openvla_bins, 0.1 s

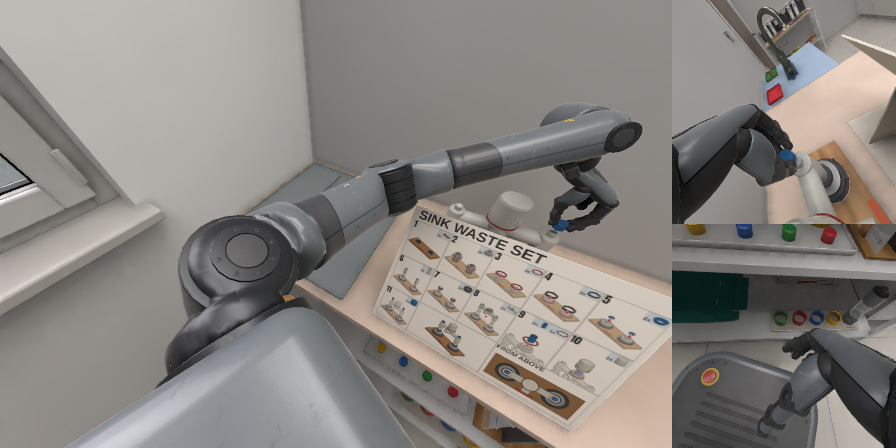R 151 725 673, -52 53 67, 78 -3 63, 96, tips 17 -13 122, 29 106 123, 6 107 125, -18 107 121. L 520 -4 509, 0 70 71, -92 -28 27, 15, tips 17 -29 123, 25 -60 125, 6 -62 124, -13 -42 57. Base. Head 54 46. Camera 1416, 0 -70 -72

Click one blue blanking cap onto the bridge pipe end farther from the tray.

128 128 128 128 128 128 255 128 128 128 128 128 128 128 128 128 128 128 128 127 129 129 123 127 129 3 128 128 128 128 128 128 128 128 128 128 128 128 128 128 128 128 128
